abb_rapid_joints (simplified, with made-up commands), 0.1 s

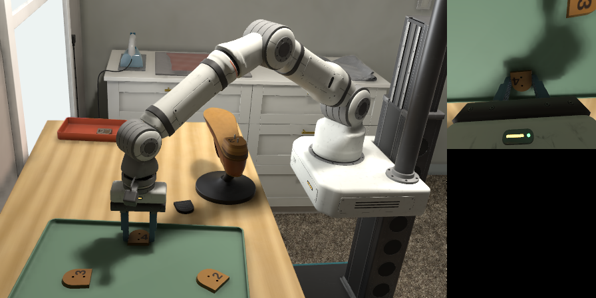R joints -32 54 66 0 60 -53, 641 366 18, 1 0 -100, 100 -9 1, 45. Torso joints 422. Base. Camera 637 1257 653, -17 -89 -43, -99 15 7
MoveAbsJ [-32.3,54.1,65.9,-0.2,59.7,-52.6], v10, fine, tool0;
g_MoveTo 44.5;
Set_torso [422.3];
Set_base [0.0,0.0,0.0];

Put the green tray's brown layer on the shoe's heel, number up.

MoveAbsJ [-32.3,54.0,65.8,-0.2,60.0,-52.6], v10, fine, tool0;
g_MoveTo 36.5;
